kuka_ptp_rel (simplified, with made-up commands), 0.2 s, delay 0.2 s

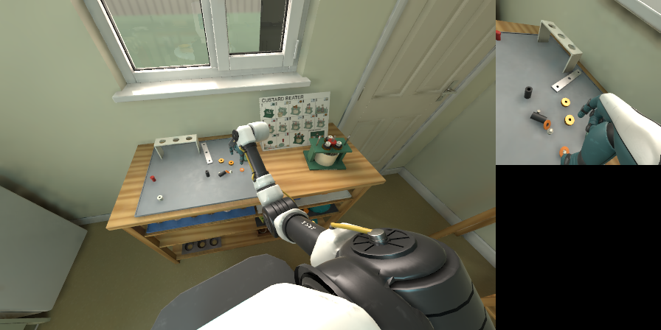R joints 33 6 82 19 -81 -8, 600 -226 969, -4 12 -99, 98 20 -1, 45, tips 15 5 125, 15 87 125, 7 44 75, -10 40 66, -21 39 60. Torso joints 441. Base. Head -25 48. Camera 64 -37 1542, 60 -28 -74, -42 -91 0

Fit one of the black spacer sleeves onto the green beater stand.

PTP_REL {A1 2.38, A2 -0.05, A3 -8.12, A4 7.54, A5 2.93, A6 -2.74}
GRIP(21.2)
SET_thumb({thumb_x -0.1, thumb_y 4.5, thumb_z 0.3})
SET_index({index_x 0.0, index_y -3.3, index_z 0.2})
